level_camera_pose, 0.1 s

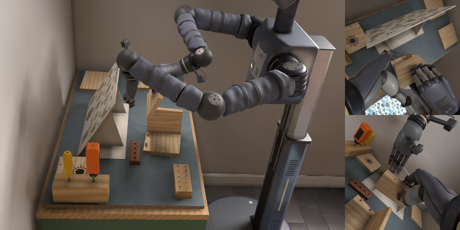R 1 808 1386, -37 92 14, -91 -33 -24, 12, tips 16 32 124, 20 60 126, 4 59 125, -12 57 121, -28 55 109. L -28 773 1335, 74 51 45, 63 -75 -20, 96, tips 15 36 106, 22 -130 107, 4 -130 108, -12 -131 104, -31 -125 83. Base. Camera 1093, 4 55 83, 100 -8 0
R500702597463592514409467476012t500500500i500500500m500500500r500500500l500500500 L493693584574551545563425480096t500500500i500500500m500500500r500500500l500500500 B500500500

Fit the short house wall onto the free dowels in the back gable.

R497713595477597508404479484000t499523492i500487495m500494497r500497499l500499500 L494699577565568535576437481096t499499500m500501501
